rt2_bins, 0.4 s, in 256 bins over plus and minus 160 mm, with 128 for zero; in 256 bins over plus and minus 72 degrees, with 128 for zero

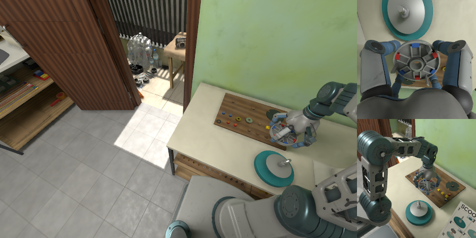R 484 -133 972, 1 0 -100, 63 78 0, 107, tips 0 -63 157, 63 0 157, 0 64 157, -63 0 157. Base. Camera 5 192 1543, 51 23 -83, 41 -91 0

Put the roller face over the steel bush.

0 62 101 139 129 128 117 108 128 128 128 128 128 128 128 128 128 128 128 128 128 128 128
